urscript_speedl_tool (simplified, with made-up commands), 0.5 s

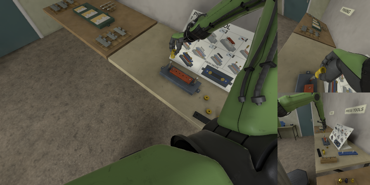R 200 500 568, 1 100 0, -33 1 94, 18, tips 16 31 125, 24 64 126, 7 64 125, -10 43 56. Base. Camera 683, 0 86 51, 100 0 0

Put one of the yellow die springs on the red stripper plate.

speedl(in_tool([0.001, 0.001, 0.055, 0.00, 0.00, 0.00]), a=5)
rq_move(245)
set_thumb([0.000, 0.000, 0.000])
set_index([0.000, 0.000, 0.000])
set_middle([0.000, 0.000, 0.000])
set_ring([0.000, 0.000, 0.000])
set_base([0.000, 0.000, 0.000])
